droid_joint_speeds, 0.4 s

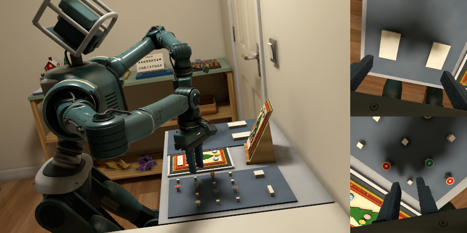R joints 92 65 -93 122 -88 88 -86, 376 -257 50, -1 3 -100, -61 -80 -2, 26. L joints 116 37 -105 117 -71 82 -104, 376 116 122, -1 0 -100, 0 -100 0, 110. Torso joints 288. Base. Camera 388 -1293 535, -5 95 -30, 99 0 -15

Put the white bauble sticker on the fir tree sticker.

[-0.05, 0.61, 0.08, -0.16, -0.02, 0.06, -1.81, 0.77, 0.00, 0.00, 0.00, 0.00, 0.00, 0.00, 0.00, 0.00, 0.000, 0.000, 0.000, 0.000]
